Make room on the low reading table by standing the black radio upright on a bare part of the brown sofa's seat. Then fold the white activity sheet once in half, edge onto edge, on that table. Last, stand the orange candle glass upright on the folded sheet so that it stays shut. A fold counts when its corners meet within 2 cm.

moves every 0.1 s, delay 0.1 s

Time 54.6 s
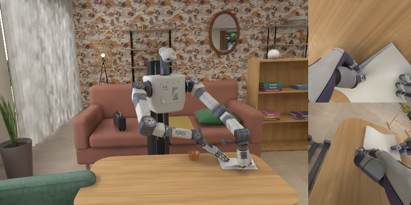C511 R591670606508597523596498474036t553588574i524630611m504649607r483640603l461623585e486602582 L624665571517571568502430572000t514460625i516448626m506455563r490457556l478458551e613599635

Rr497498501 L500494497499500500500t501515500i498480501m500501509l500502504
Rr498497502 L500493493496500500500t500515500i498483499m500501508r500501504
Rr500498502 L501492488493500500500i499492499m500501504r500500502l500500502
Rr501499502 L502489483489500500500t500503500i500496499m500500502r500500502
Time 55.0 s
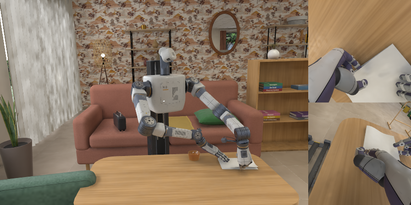C511 R591670606508597523597499474037t553588574i524630611m504649607r482640601l461623585e486602582 L624663569517573566502433574015t515474624i515431626m506457573r490460563l478460556e613598635

L503484480486500500500i500499500r500500502
L508477483486499501500i500501500r500500502l501500502
L516468491488499502500
R500499500 L525462501491498504500r500500501
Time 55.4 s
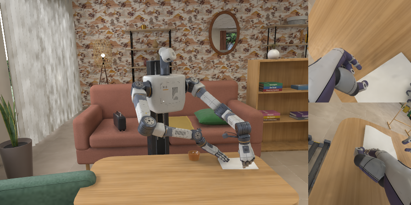C511 R591670606508597523596499474037t553588574i525630611m505649607r483641602l461623585e486602582 L625656562516583553502446584018t515476624i515430625m506456574r490460565l479460559e617598637

R500491500 L531461510492498504500l500501501
R500482500 L535464517492498504500e533493528
R500472500499500501500 L539468525491499504500
R500464500497500501500 L542473532491498504500
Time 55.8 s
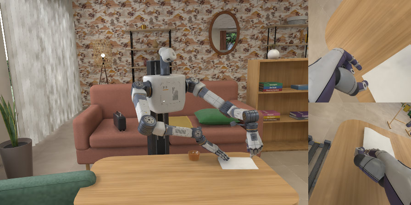C511 R591666606507597524596500473036t553588574i524630611m504649607r483640603l461623585e486600581 L637642565511590543502456590017t515476624i515431625m506456574r490460566l479461560e628596645

R499453501495500502500 L545476536491498505500
R494447501493500502500 L544477535492498505500
R482446502491500502500 L542479534492499504500
R468455502491500503500 L536482529493499503500
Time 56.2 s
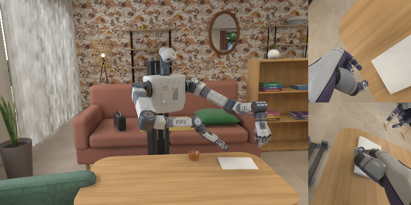C511 R589648606505599517596500473036t553588574i524630611m504649607r483639603l461623585e486592576 L654633578504595532503468595017t515476624i515431625m506456574r490460566l479461560e640595661

R454468501491500503500 L528486523495499502500
R446484501491500503500 L518491514497499502500
R445500501492500503500 L508496506
R454510501494500502500 L503499502
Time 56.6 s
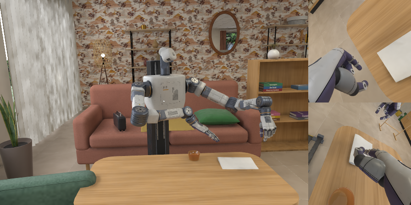C511 R572637606502600504596499473036t553588574i524630611m504649607r483639603l461623585e476584572 L664628585501597526503474597017t515476624i515431625m506456574r490460566l479461560e646594671

R472518501
R487519500
R496513500
hold
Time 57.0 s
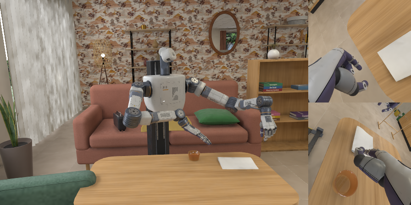C511 R562643606500600500596500473036t553588574i524630611m504649607r483639603l461623585e465586572 L664628585501597526503474597017t515476624i515431625m506456574r490460566l479461560e646594672

hold
hold
Rt501499501i500499501
Rt510490512i500495504m500495504r501495504l500500501
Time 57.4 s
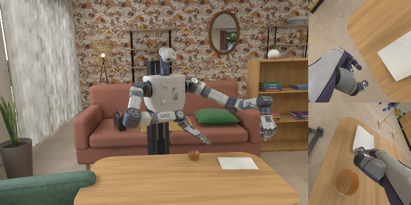C511 R562644607500600500596500473036t553588574i524630611m504649607r483639603l461623585e465586572 L664628585501597526503474596017t515476624i515431625m506456574r490460566l479461560e646594672

Rt513461535i500487509m501486511r501468516l503485513
Rt489428547i500482510m502471515r504420505l511447519
Rt459418535i499483508m502469513r506411465l516422491
Rt453443515i499489505m501474507r506442447l511437463
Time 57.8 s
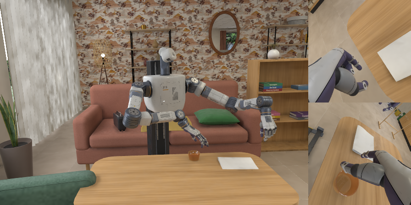C511 R562644606500600500596500473070t559535619i524613621m506626621r486576617l468585604e465586572 L664628585501597526503474596017t515476624i515431625m506456574r490460566l479461560e646594672

Rt470468499r503483460l514474459
Rt487485497i500498501l505497480
Rt494493498r500500496l501500494
Rl501500497
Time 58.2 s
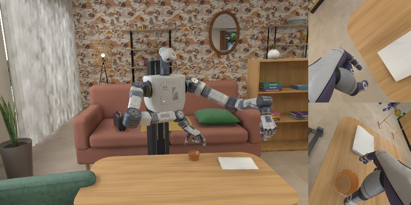C511 R562644606500600500596500473096t518489623i523606624m506607625r490540567l479539562e465586572 L664628585501597526503474596017t515476624i515431625m506456574r490460566l479461560e646594672

Rl500500498
hold
R500502500
R500508501
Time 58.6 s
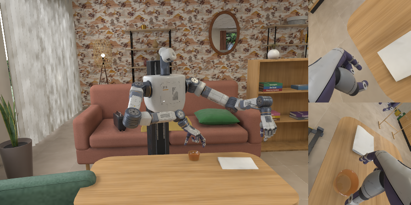C511 R562644606500600500596500473096t515488623i524606624m506607625r490540566l479539560e465586572 L664628585501597526503474596017t515476624i515431625m506456574r490460566l479461560e646594672

R500516501
R500524501
R500527501
R500527501
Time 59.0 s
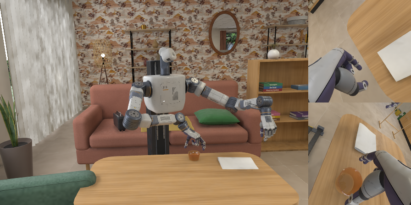C511 R562650607500600500596500473096t515488623i524606624m506607625r490540566l479539560e465589574 L664628585501597526503474596017t515476624i515431625m506456574r490460566l479461560e646594672

R500523501
R500520500
R499515500
R500509499
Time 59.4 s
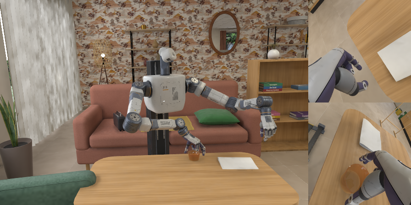C511 R562659607500600500596500473096t515488623i524606624m506607625r490540566l479539560e465594576 L664628585501597526503474596017t515476624i515431625m506456574r490460566l479461560e646594672

hold
hold
hold
Rt500504501i500492501m500495500
